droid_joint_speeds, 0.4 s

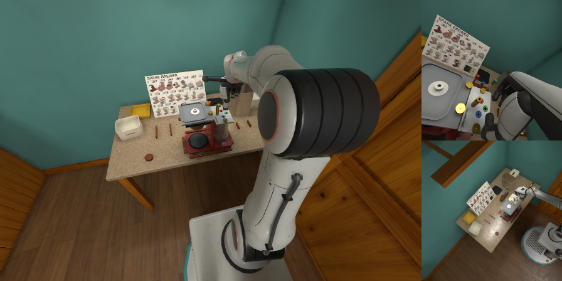R joints 10 5 108 -16 36 1, 650 -95 317, -1 1 -100, 96 -27 -1, 21, tips 24 37 154, 24 96 156, 9 62 106, -14 57 94, -31 56 84. Torso joints 515. Base. Camera 16 138 827, 62 -15 -77, -24 -97 0

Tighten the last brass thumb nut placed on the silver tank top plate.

[0.16, 0.20, -0.36, 0.78, 0.30, -1.48, 0.85, 0.000, 0.000, 0.000, 0.000, 0.000, 0.000, 0.000, 0.000, 0.000, 0.000, 0.000, 0.000, 0.000, 0.000, 0.000, 0.000, 0.000, 0.000, 0.000]
